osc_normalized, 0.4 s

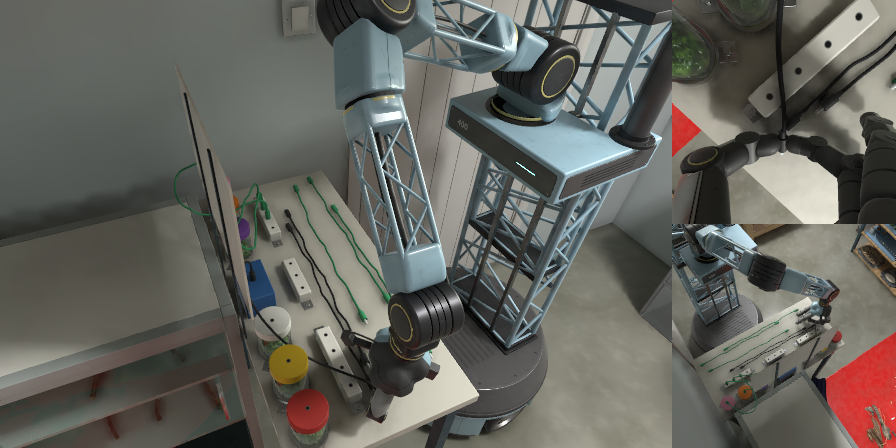R 620 322 869, 7 -17 -98, -75 -66 6, 6, tips 0 -17 158, 30 103 173, 0 12 160, -30 106 172. Camera 910 665 1678, -36 -65 -67, -88 47 1

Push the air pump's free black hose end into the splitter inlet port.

[-0.229, -0.384, 0.302, -0.192, -0.169, -0.144, 1.00, 0.000, 0.016, -0.011, 0.000, -0.013, 0.004, 0.000, -0.028, -0.020, 0.000, 0.000, 0.000]
